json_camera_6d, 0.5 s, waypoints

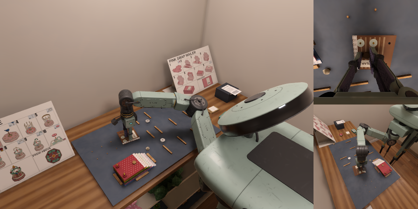R -150 169 1160, -1 80 60, -45 -54 71, 20. Base. Camera 1685, 1 -80 -60
{"arm": {"position": [-0.150, 0.169, 1.160], "rotation": [-0.893, 0.262, -0.366, -0.450, -0.537, 0.714], "gripper": 0.020}, "base": [0.000, 0.000, 0.000]}

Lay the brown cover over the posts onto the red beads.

{"arm": {"position": [-0.151, 0.171, 1.163], "rotation": [-0.892, 0.270, -0.362, -0.451, -0.538, 0.712], "gripper": 0.010}, "base": [0.000, 0.000, 0.000]}
